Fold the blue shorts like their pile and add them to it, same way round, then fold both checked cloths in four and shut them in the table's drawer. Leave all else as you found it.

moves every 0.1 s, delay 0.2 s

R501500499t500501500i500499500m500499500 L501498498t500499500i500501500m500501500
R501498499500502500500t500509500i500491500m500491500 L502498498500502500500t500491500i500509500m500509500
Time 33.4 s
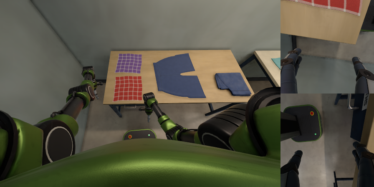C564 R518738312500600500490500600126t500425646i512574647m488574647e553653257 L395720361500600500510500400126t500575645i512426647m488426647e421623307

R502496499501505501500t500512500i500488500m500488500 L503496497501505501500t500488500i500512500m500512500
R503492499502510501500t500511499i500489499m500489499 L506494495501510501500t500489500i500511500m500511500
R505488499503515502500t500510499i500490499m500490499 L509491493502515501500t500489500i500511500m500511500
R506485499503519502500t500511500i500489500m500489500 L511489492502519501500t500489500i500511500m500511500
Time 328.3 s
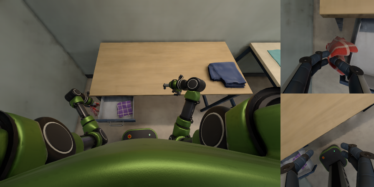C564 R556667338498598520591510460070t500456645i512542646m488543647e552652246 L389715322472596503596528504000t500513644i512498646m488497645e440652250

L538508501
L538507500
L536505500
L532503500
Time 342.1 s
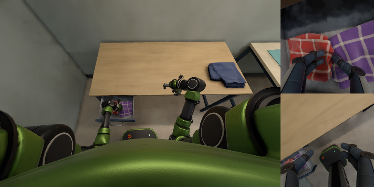C564 R556667338498598520591510460070t500456645i512542646m488543647e552652246 L444738325481594527595524481019t500521646i512484647m488485647e446652233

L498474496
L497474494
L497475493
L496475491
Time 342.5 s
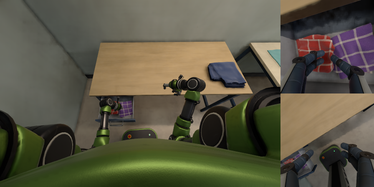C564 R556667338498598520591510460070t500456645i512542646m488543647e552652246 L443728324481594527595524481015t500517645i512485646m488485647e446651229

L495475490
L495476489
L495478490
L496481491
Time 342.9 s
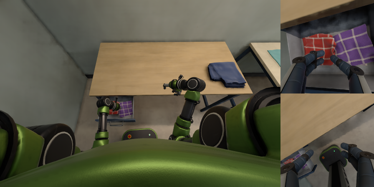C564 R556667338498598520591510460070t500456645i512542646m488543647e552652246 L442719321481594528595524481015t500517645i512485646m488485647e447651224

L497486493
L498490495
hold
hold
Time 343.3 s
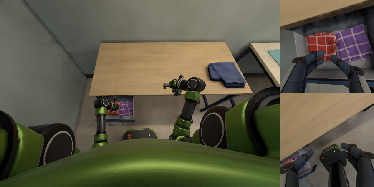C564 R556667338498598520591510460070t500456645i512542646m488543647e552652246 L441714319481594528595524481015t500517645i512485646m488485647e448650222

hold
L500498495500503501500t500503500i500497500m500497500
L500495491501507502500t500508500i500492500m500492500
L500493484503512504500t500507500
L500492479504516505500
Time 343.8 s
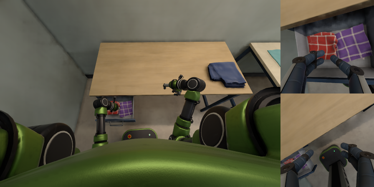C564 R556667338498598520591510460070t500456645i512542646m488543647e552652246 L441713318481594527595525480016t500517645i512484646m488484647e448650221

L500492475505518506500
L499493474505519507500
L500495474505519507500
L500497474505520507500
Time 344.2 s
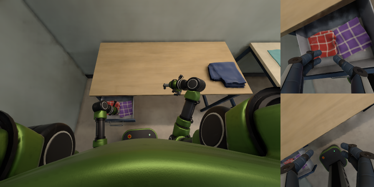C564 R556667338498598520591510460070t500456645i512542646m488543647e552652246 L441710312481592534589531465030t500524645i512477646m488477647e450648214

L501499474505519507500
L501500474505519508500
L501501474505519509500
L501503473505519509500
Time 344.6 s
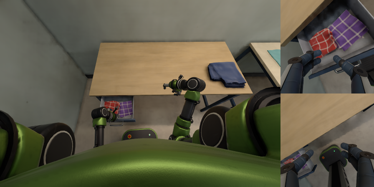C564 R556667338498598520591510460070t500456645i512542646m488543647e552652246 L441709302483587545573542446030t500524645i512477646m488477647e452642201

L502506473505519509500
L502508473505518509500
L502510474505518509500
L502511475506518509500
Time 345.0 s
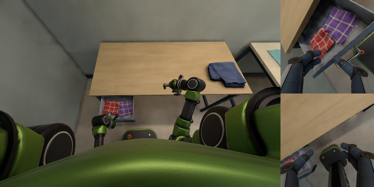C564 R556667338498598520591510460070t500456645i512542646m488543647e552652246 L442710294486583554554552434030t500524645i512477646m488477647e452636190

L501512477506518509500
L501514479506518509500
L502520480506518509500
L502528480507517509500
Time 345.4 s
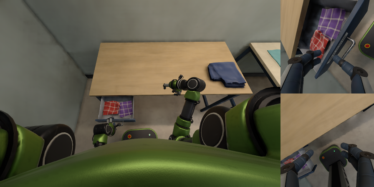C564 R556667339498598520591510460070t500456645i512542646m488543647e552652246 L443714285490577562532562428030t500524645i512477646m488477647e450629182

L502535483508516508500
L501538487508514507500
L501538493507510505500
L501535497506505503500e477509511
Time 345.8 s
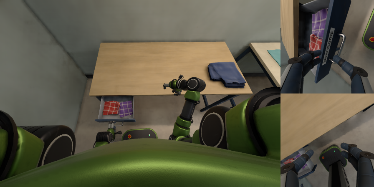C564 R556667339498598520591510460070t500456645i512542646m488543647e552652246 L444724279496571570511570430030t500524645i512477646m488477647e446627180

L501528500505502502500e475509512
L500520501504501501500e479507510
L500511501
hold
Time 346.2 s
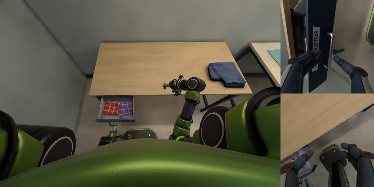C564 R556667339498598520591510460070t500456645i512542646m488543647e552652246 L444736278498565576503576435030t500524645i512477646m488477647e439630183

hold
hold
hold
L500502500t500495500i500505500m500505500
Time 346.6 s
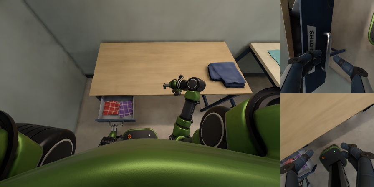C564 R556667339498598520591510460070t500456645i512542646m488543647e552652246 L444738279498564576502577436030t500524645i512477646m488477647e437631184

L500504500
L499505500501500500500t500495500i500505500m500505500
L499504500502500500500t500495500i500505500m500505500e492501503
L500503500t500495500i500505500m500505500e490501503
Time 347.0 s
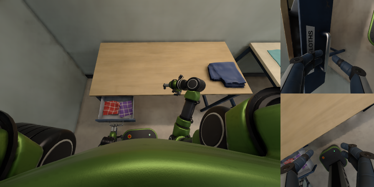C564 R556667339498598520591510460070t500456645i512542646m488543647e552652246 L444739279498564577502577436021t500519645i512481647m488481647e437631184

L500503501501501501500t500495500i500505500m500505500
L500502503t500495500i500505500m500505500
L500501505501500500500t500495500i500505500m500505500e508503501
L500500507502500500500t500495500i500505500m500505500e513503501
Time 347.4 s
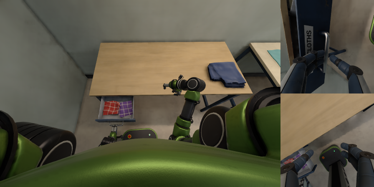C564 R556667339498598520591510460070t500456645i512542646m488543647e552652246 L444740279498563578501578437009t500513645i512487647m488487647e434632186

L500500508503500500500t500495500i500501500m500501500e515503502
L500501511504500500500t500499500m500501500e512504504
L500501516505500500500t500495497i500504498m500504498e512506507
L500501520505500500500m500505498e512508509
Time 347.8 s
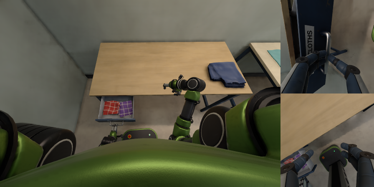C564 R556667339498598520591510460070t500456645i512542646m488543647e552652246 L444740282498561580501580439003t500510646i512490647m488490647e438633186

L500501524506500500500t500494497i500505498m500505498
L500501526505500500500t500495498i500504499
L500501528505500500500
L500501530504500500500
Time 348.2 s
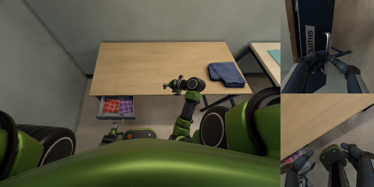C564 R556667339498598520591510460070t500456645i512542646m488543647e552652246 L444740289497555583501583445002t500509645i512491646m488490646e442635190

L500501531504500500500
L500501532504500500500
L500501532504500500500
L500501531504500500500
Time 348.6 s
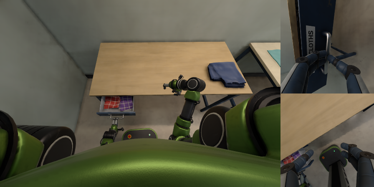C564 R556667339498598520591510460070t500456645i512542646m488543647e552652246 L444740299497551586501586449002t500509645i512491646m488490646e444639196

L500501531504500500500
L500501531
L500501531
L500501531
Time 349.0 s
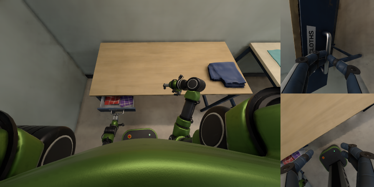C564 R556667339498598520591510460070t500456645i512542646m488543647e552652246 L443740309497547588501588453001t500509644i512490646m488490646e445643203

L500501531
L500500530
L500500528
L500500526
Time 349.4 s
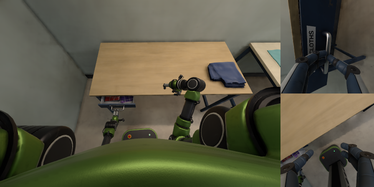C564 R556667339498598520591510460070t500456645i512542646m488543647e552652246 L443740319497547588501588453001t500508644i512490646m488490646e445646210

L500501524
L500501522
L500500519
L500500516
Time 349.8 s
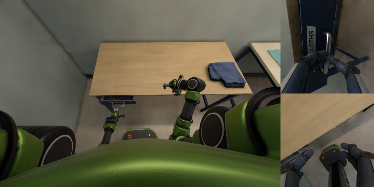C564 R556667338498598520591510460070t500456645i512542646m488543647e552652246 L443740327497547588501588453001t500508644i512490646m488490646e445648215

L500500514
L500501512
L501501509
L501501506t500497499i500505498m500505498
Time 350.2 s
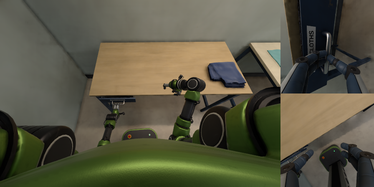C564 R556667338498598520591510460070t500456645i512542646m488543647e552652246 L442740332497547588501588453001t500508644i512490646m488490646e445650220

hold
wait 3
L500500503
L500500505
L500501507
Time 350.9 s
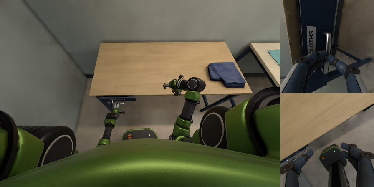C564 R556667339498598520591510460070t500456645i512542646m488543647e552652246 L443740334497547588501588453001t500508644i512491646m488490646e445650222

L501501507
L501501507
L500501507
L500501507
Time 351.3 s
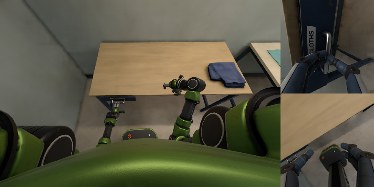C564 R556667338498598520591510460070t500456645i512542646m488543647e552652246 L442740336497547588501588453001t500508644i512491646m488491646e445650223

L500501507
L501501507
L501501506
L500501506
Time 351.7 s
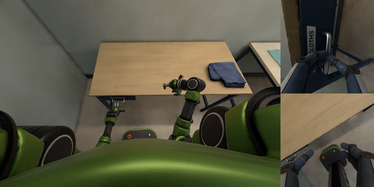C564 R556667339498598520591510460070t500456645i512542646m488543647e552652246 L442740338497547588501588453001t500508644i512491646m488491646e445651226

L500501505
L500501505
L501501505
L501501505
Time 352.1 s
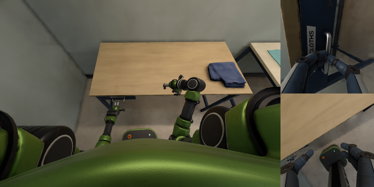C564 R556667338498598520591510460070t500456645i512542646m488543647e552652246 L442740340497547588501588453001t500508644i512491646m488491646e445651227

L501501504
L500501504
L500501504
L500500505
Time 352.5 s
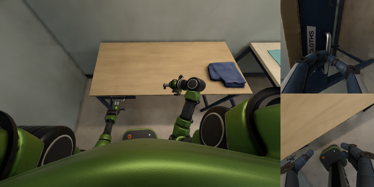C564 R556667338498598520591510460070t500456645i512542646m488543647e552652246 L442740341497547588501588453001t500508644i512491646m488491646e445651228

L501500505
L501501505
L501501506
L500501507
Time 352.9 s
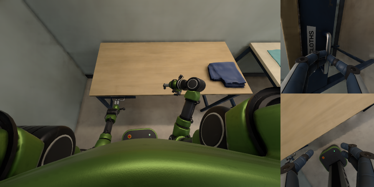C564 R556667338498598520591510460070t500456645i512542646m488543647e552652246 L442740342497547588501588453000t500508644i512491646m488491646e445652229

L500500500
hold
hold
hold
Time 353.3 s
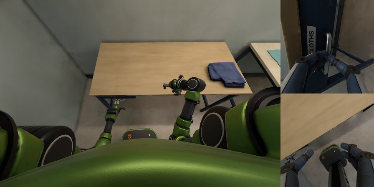C564 R556667339498598520591510460070t500456645i512542646m488543647e552652247 L442740343497547588501588453000t500509644i512491646m488491646e445652230

hold
hold
L501500495t500498500m500504499
L501499488499500500500t500499500i500502500m500502500
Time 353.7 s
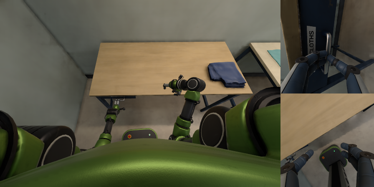C564 R556667338498598520591510460070t500456645i512542646m488543647e552652246 L442740342497547588501588453000t500508644i512491646m488491646e445652229

L501496478498500500500t500501500i500499500m500499500
L500493469497500500500t500503500i500497500m500497500
L500489465497500500500t500512501i500488501m500488501
L500487463496500500500t500520501i500480501m500480501
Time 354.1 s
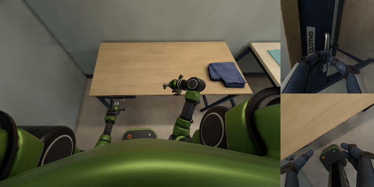C564 R556667338498598520591510460070t500456645i512542646m488543647e552652246 L443740337497548587501587452000t500508644i512492646m488492646e445650223

L500485464495500500500t500526501i500476501m500477501
L499483466493500500500t500524500i500477500m500477500
L499481467493500500500
L499479468493500500500
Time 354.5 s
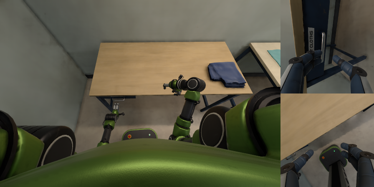C564 R556667338498598520591510460070t500456645i512542646m488543647e552652246 L443735325497553585501585447043t500531646i512471647m488471647e445647211

L499478469493500500500
L499476471493500500500
L498477474493500500500
L498478477494500500500
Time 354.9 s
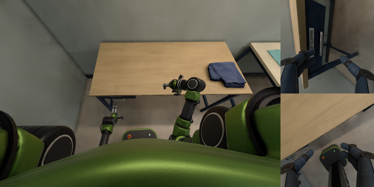C564 R556667338498598520591510460070t500456645i512542646m488543647e552652246 L443728314497561579502579439065t500542645i512460646m488460647e446643201

L498482483496500500500
L499486488497500499500
L500492493
hold
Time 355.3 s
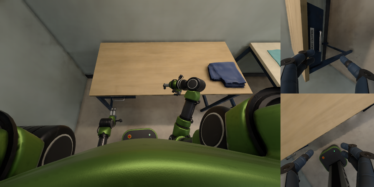C564 R556667338498598520591510460070t500456645i512542646m488543647e552652246 L442721306498566575502575434065t500542645i512460646m488460647e447639196

hold
hold
hold
hold
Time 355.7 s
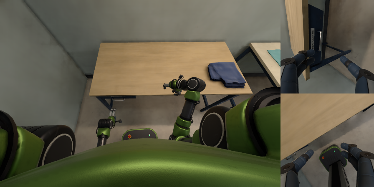C564 R556667338498598520591510460070t500456645i512542646m488543647e552652246 L442720305498567574502574433065t500542645i512460646m488460647e448639195

hold
hold
hold
hold
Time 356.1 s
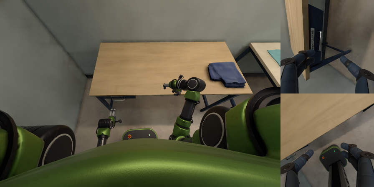C564 R556667338498598520591510460070t500456645i512542646m488543647e552652246 L442720305498567574502574433065t500542645i512460646m488460647e448639195

hold
hold
hold
hold
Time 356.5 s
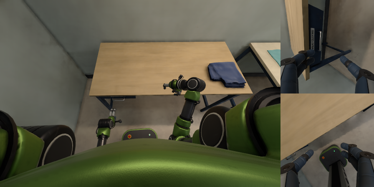C564 R556667338498598520591510460070t500456645i512542646m488543647e552652246 L442720305498567574502574433065t500542645i512460646m488460647e448639195

done
